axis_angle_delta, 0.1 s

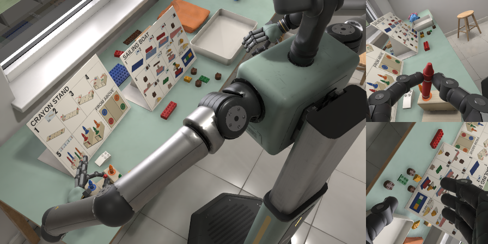R 458 -301 263, 34 69 -64, 14 64 75, 56, tips 0 -48 145, 23 26 146, 0 26 147, -23 27 147. L 311 513 193, 39 -90 -19, -85 -27 -45, 9, tips 0 15 145, 23 -91 138, 0 -11 147, -23 -90 139. Base. Camera -328 697 1336, 47 -39 -79, -60 -80 3

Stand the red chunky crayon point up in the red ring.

right position: 0.0 0.0 0.0; gripper: 5.6; index: 0.0 0.0 -0.1; middle: 0.0 0.0 0.0; ring: 0.0 0.0 0.0
left position: 0.0 2.7 -1.3; rotation: -0.01 0.85 0.52 16.3; gripper: 0.0; thumb: 0.0 -0.6 -0.2; index: 0.0 -0.2 -0.1; middle: 0.0 0.8 -0.3; ring: 0.0 0.4 0.2
base: 0.0 0.0 0.0
